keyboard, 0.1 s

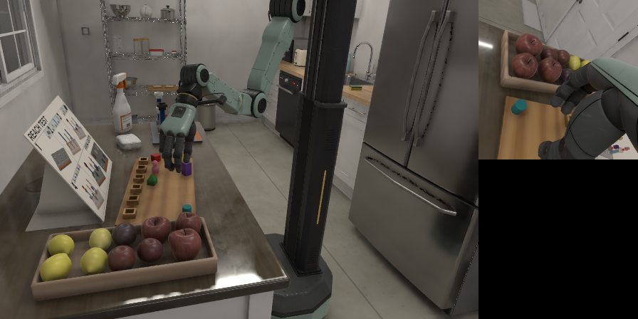R -152 403 926, -3 100 -4, -30 -5 -95, 54, tips 20 19 149, 31 92 150, 8 93 150, -13 49 79. Base. Camera 1462, 2 39 92, 100 -4 0

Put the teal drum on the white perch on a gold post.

> d7 f14 s18 q2
